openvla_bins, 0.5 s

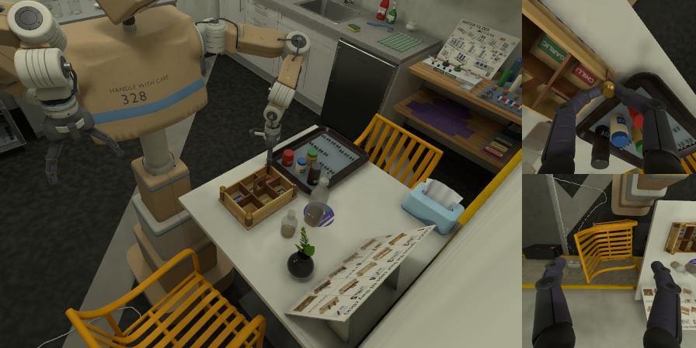R -398 -23 739, -6 69 72, 77 -43 48, 126, tips 0 -74 146, 0 74 147. L 33 -62 1321, -7 69 72, 7 -72 69, 16, tips 0 15 145, 0 -17 145. Base. Camera 1947, 6 -69 -72

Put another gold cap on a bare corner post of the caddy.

128 128 128 128 128 128 255 128 128 128 128 128 128 127 135 136 128 128 128 2 128 128 128 128 128 128 128 128 128
